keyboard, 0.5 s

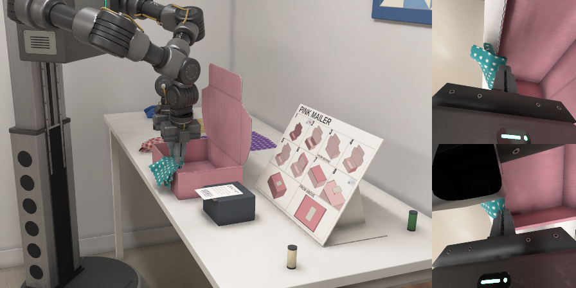R -107 521 1561, -6 98 17, 95 0 32, 3. L -132 521 1631, 6 98 -17, 95 0 33, 3. Base. Camera 1412, 0 29 96, 100 -1 0

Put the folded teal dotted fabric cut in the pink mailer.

R> d26 f27 w9 l1 x3 L> d27 f27 w10 i1 l1 x3
